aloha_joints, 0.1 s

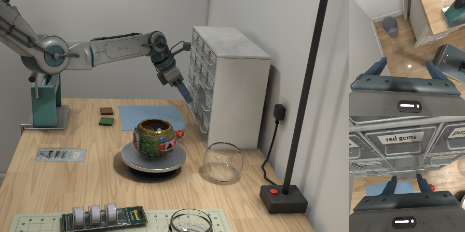R joints 44 13 46 -13 -62 41, 808 -480 120, 42 -41 -81, -70 -71 0, 55. L joints 36 14 73 37 -99 113, 705 287 177, 17 -40 -90, -93 -37 -1, 110. Torso joints 840. Camera -300 -1219 614, 75 53 -39, 60 -80 7
[0.626, 0.247, 1.267, 0.641, -1.729, 1.975, 1.00, 0.769, 0.231, 0.804, -0.227, -1.085, 0.717, 0.50, 0.840]

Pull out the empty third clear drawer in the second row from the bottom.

[0.625, 0.247, 1.268, 0.641, -1.729, 1.975, 1.00, 0.638, 0.201, 1.043, -0.240, -1.202, 0.731, 0.42, 0.840]
